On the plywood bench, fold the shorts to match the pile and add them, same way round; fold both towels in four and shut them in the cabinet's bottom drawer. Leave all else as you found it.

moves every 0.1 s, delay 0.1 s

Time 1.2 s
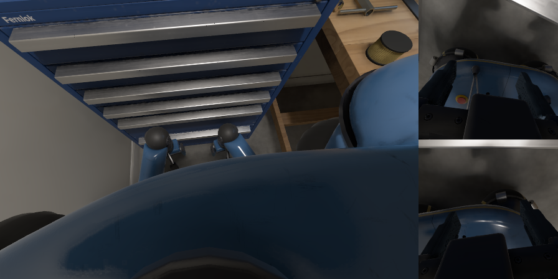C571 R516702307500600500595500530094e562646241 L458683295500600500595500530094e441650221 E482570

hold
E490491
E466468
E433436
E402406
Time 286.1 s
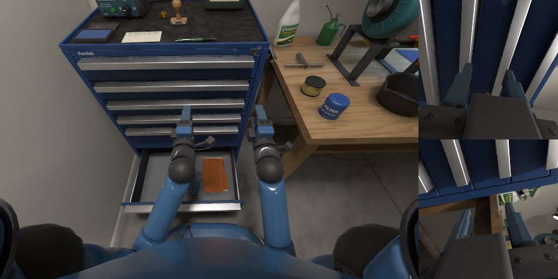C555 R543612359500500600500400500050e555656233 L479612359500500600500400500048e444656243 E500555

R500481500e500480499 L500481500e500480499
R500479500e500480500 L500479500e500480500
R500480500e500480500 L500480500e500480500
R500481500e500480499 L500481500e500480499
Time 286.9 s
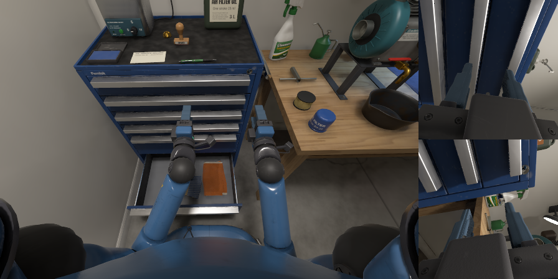C555 R543612359500500600500400500050e555655233 L479612359500500600500400500048e444656243 E500555

R500479500e500480501 L500479500e500480500
R500480500e500480500 L500480500e500480500
R500480500e500480500 L500480500e500480499
R500480500e500480500 L500480500e500480499
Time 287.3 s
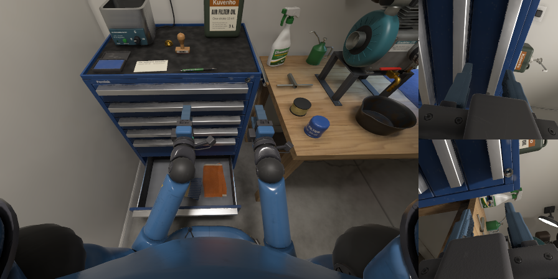C555 R543612359500500600500400500050e555656233 L479612359500500600500400500048e444656243 E500555

R500480500e500480500 L500480500e500480499
R500480500e500480499 L500480500e500480499
R500480500e500480499 L500480500e500480499
R500480500e500480500 L500480500e500480499
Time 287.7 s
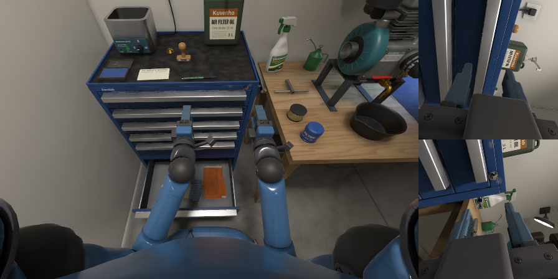C555 R543612359500500600500400500050e555656233 L479612359500500600500400500048e444656243 E500555

R500479500e500480500 L500479499e500480500
R500480500e500480499 L500480499e499480499
R500483500e501479497 L500483500e499480498
R500487500e501480496 L500487500e498481497
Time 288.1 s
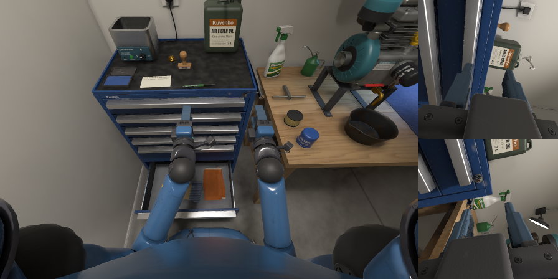C555 R543613359500500600500400500050e555656233 L479613359500500600500400500048e444656242 E500555

R500490499e501486497 L500490500e499486498
R500493499e500492499 L500493500e500493500
R500495500e500497501 L500495500e500497500
hold
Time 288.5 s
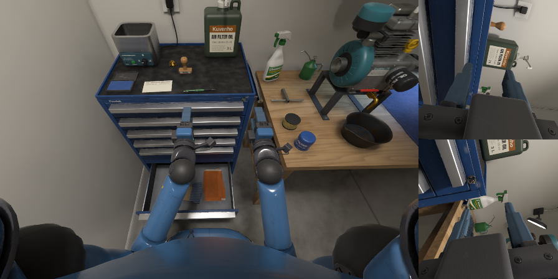C555 R543614359500500600500400500050e555654232 L479614359500500600500400500048e443655242 E500555

L500499500
hold
R500499500
hold
R500498500 L500498500
R500493500e500494500 L500493500e500494500
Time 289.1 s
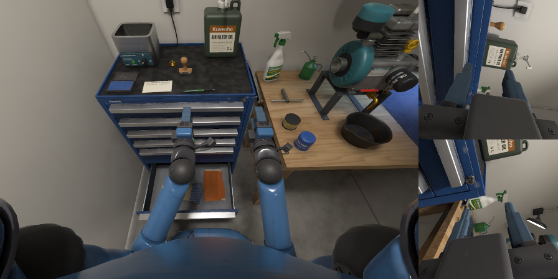C555 R543614359500500600500400500050e555654232 L479614359500500600500400500048e443655242 E500555

R500487500e500486500 L500486500e500486500
R500481500e500481500 L500480500e500481500
R500476499e500480502 L500476500e501480502
R500474500e500480503 L500475500e501480502
